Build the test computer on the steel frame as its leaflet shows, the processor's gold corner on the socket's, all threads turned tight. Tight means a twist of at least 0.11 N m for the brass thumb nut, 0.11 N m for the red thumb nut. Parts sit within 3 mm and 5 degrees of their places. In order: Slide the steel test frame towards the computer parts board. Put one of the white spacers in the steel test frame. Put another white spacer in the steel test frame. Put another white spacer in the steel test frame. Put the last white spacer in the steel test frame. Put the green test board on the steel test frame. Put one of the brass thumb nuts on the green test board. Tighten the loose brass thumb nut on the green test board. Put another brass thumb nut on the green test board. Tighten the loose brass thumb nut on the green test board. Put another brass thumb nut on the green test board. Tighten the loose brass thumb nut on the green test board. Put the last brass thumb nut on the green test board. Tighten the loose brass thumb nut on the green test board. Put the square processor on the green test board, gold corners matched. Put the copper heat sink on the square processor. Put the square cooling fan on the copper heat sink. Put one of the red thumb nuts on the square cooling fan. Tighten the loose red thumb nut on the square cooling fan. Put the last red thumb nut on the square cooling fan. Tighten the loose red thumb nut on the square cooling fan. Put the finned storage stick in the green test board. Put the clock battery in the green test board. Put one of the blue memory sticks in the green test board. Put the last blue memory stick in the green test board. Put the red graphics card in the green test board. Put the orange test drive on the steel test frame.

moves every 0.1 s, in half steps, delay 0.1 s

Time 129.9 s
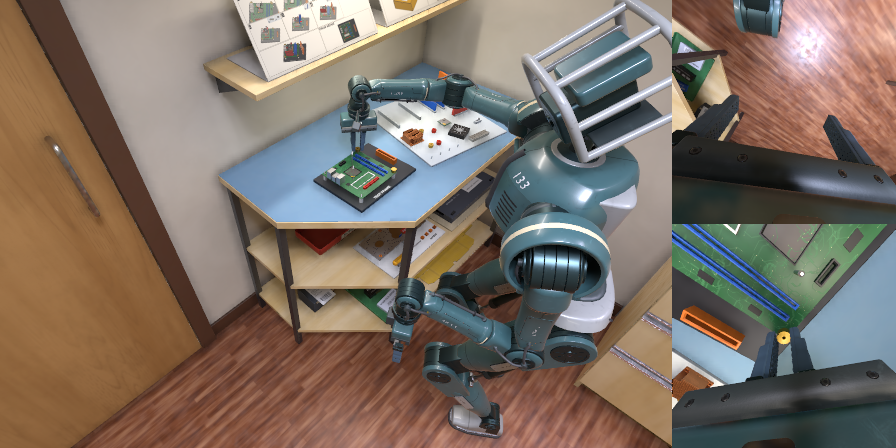C547 R513715531500600500401500511016e588666538 L538762384501600500469501405110e605733364

R500500500500624500500
R500500500500626500500
R500500500500624500500e498514496
R500500500500624500500
R500500500500624500500
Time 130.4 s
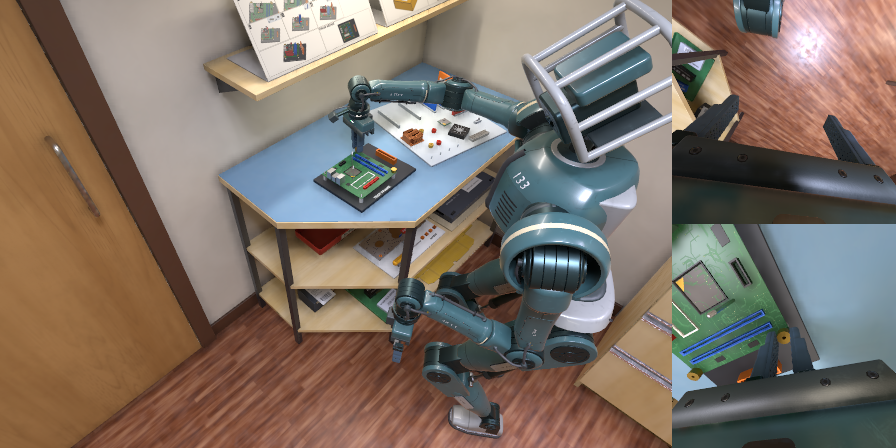C547 R513715531501600500455500589016e587668538 L538762384501600500469501405110e605733364

R500500500500626500500
R500500500500626500500
R500500500500624500500
R500500500500624500500
R500500500500624500500
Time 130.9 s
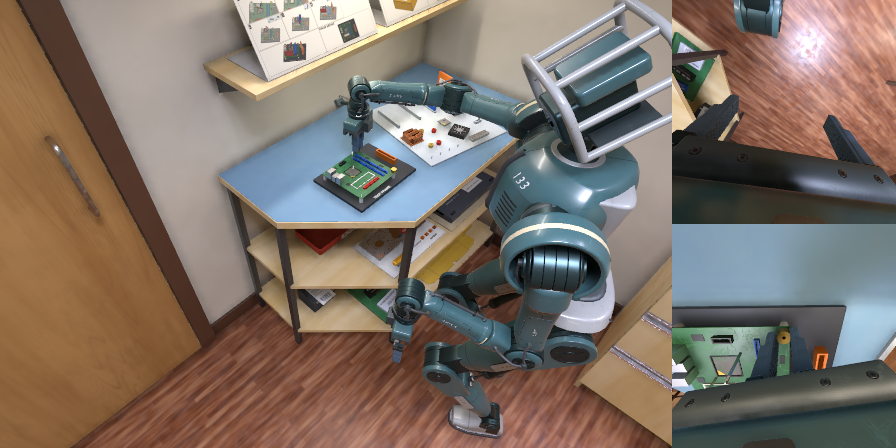C547 R513715531501600500569499572016e587671537 L538762384501600500469501405110e605733364

R500500500500626500500
R500500500500626500500
R500500500500624500500
R500500500500624500500
R500500500500624500500
